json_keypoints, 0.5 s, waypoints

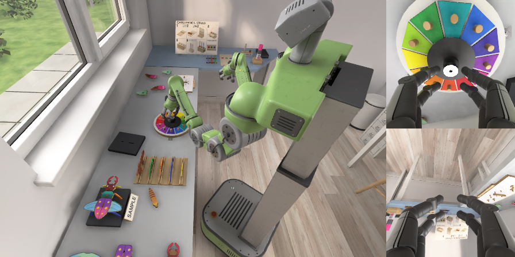R 527 -463 147, 51 -40 -76, 62 79 0, 25, tips 18 -21 146, 18 20 146, -18 20 146, -18 -20 147. L 599 28 60, 22 4 -97, -15 99 0, 40, tips 18 28 146, 18 -28 147, -18 -27 146, -18 28 146. Base. Camera -72 652 840, 44 -56 -70, -78 -63 2
{"right": {"points": [465.9, -415.0, 238.9, 513.0, -480.3, 147.1, 540.9, -444.9, 147.2], "thumb": [18.3, -20.7, 146.5], "index": [18.4, 20.4, 146.3], "middle": [-18.4, 19.9, 146.4], "ring": [-18.4, -20.2, 146.8]}, "left": {"points": [571.9, 23.5, 176.8, 594.1, 57.6, 60.0, 603.2, -1.4, 59.7], "thumb": [18.2, 27.9, 146.2], "index": [18.4, -27.8, 146.7], "middle": [-18.4, -27.3, 146.3], "ring": [-18.4, 27.6, 146.4]}, "base": [0.0, 0.0, 0.000]}

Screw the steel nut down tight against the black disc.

{"right": {"points": [465.7, -415.0, 238.9, 512.7, -480.6, 147.2, 540.8, -444.9, 147.3], "thumb": [18.6, -21.1, 146.3], "index": [18.4, 21.2, 146.5], "middle": [-18.4, 20.2, 146.5], "ring": [-18.4, -20.0, 146.5]}, "left": {"points": [600.0, 28.3, 176.0, 595.5, 57.7, 56.0, 604.6, -1.5, 56.0], "thumb": [18.2, 27.1, 146.1], "index": [18.4, -27.9, 146.7], "middle": [-18.4, -27.7, 146.3], "ring": [-18.4, 26.8, 146.2]}}
